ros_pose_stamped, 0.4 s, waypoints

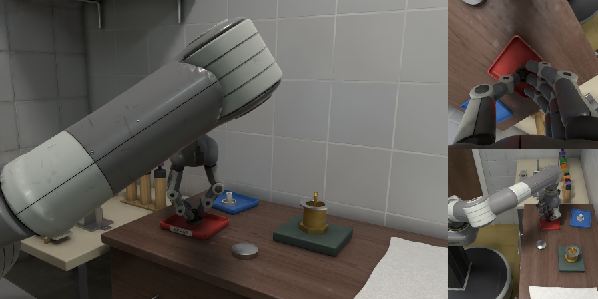R 571 65 51, 0 0 -100, -70 71 0, 12, tips 0 -19 176, 30 14 177, 0 16 179, -30 14 177. Base. Camera -94 -497 369, 80 57 -20, 58 -81 1
pose: {position: {x: 0.5709, y: 0.0649, z: 0.0510}, orientation: {x: 0.379, y: -0.925, z: 0.000, w: 0.001}}
gripper: {position: 0.0123}
thumb: {thumb_x: 0.0000, thumb_y: -0.0193, thumb_z: 0.1761}
index: {index_x: 0.0303, index_y: 0.0136, index_z: 0.1774}
middle: {middle_x: 0.0000, middle_y: 0.0163, middle_z: 0.1786}
ring: {ring_x: -0.0303, ring_y: 0.0139, ring_z: 0.1771}
base: {forward: 0.0000, left: 0.0000, turn_left: 0.000}

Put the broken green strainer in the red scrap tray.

pose: {position: {x: 0.5710, y: 0.0649, z: 0.0429}, orientation: {x: 0.379, y: -0.925, z: 0.000, w: 0.000}}
gripper: {position: 0.0155}
thumb: {thumb_x: 0.0000, thumb_y: -0.0213, thumb_z: 0.1761}
index: {index_x: 0.0303, index_y: 0.0167, index_z: 0.1774}
middle: {middle_x: 0.0000, middle_y: 0.0186, middle_z: 0.1788}
ring: {ring_x: -0.0303, ring_y: 0.0169, ring_z: 0.1771}
